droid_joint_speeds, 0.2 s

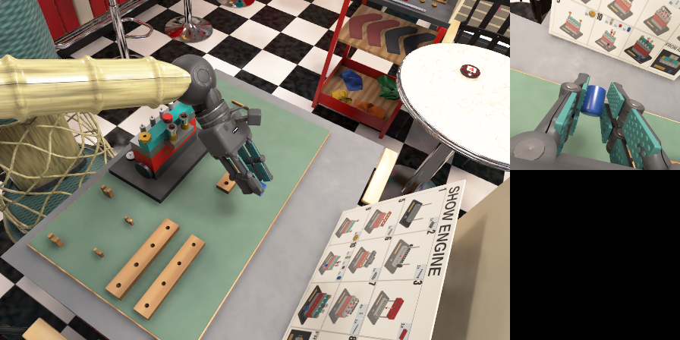R joints 112 7 70 91 68 62 78, 846 222 157, 66 12 -74, 26 -96 8, 26. Torso joints 559. Base. Camera 1085 -101 724, -36 48 -80, 71 70 10

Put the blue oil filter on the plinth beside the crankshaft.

[0.29, 0.05, 0.13, 0.13, 0.90, 0.39, -1.39, 1.00, 0.000, 0.000, 0.000, 0.00]
